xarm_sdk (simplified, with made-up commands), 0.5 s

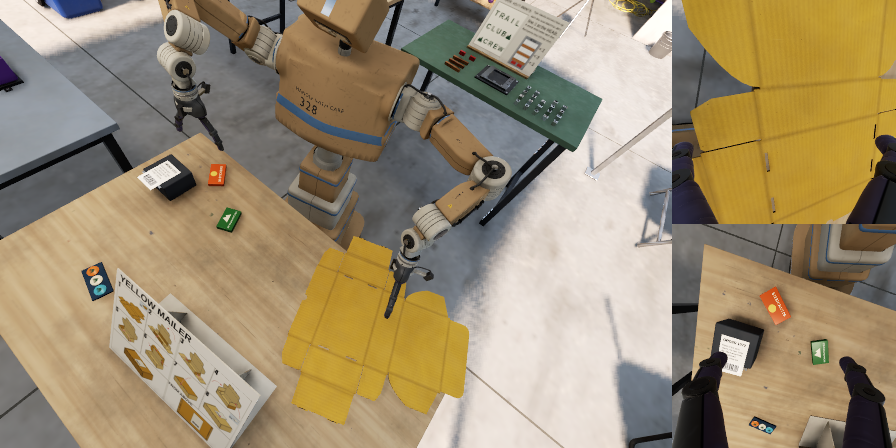R 368 -296 253, 0 0 -100, 0 100 0, 126, tips 0 -74 146, 0 74 147. L 460 438 51, 31 9 -95, 95 4 32, 126, tips 0 101 127, 0 -102 128. Base. Camera 886 291 952, -53 -11 -84, -41 90 15
right.set_servo_cartesian([368.5, -295.7, 252.8, -180.0, -0.2, 179.9])
right.set_gripper_position(850)
right.move_thumb(0.0, -74.4, 146.1)
right.move_index(0.0, 73.6, 146.7)
left.set_servo_cartesian([460.2, 438.1, 50.9, 161.4, -4.2, 93.7])
left.set_gripper_position(850)
left.move_thumb(0.0, 100.6, 126.6)
left.move_index(0.0, -102.4, 128.4)
base.move(0.0, 0.0, 0.0)

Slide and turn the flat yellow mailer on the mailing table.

right.set_servo_cartesian([367.8, -295.7, 253.4, -180.0, -0.2, 180.0])
left.set_servo_cartesian([436.0, 335.4, 33.1, 171.0, -0.5, 107.9])
left.move_thumb(0.0, 101.0, 126.8)
left.move_index(0.0, -102.2, 129.1)
base.move(0.2, 0.0, 0.0)
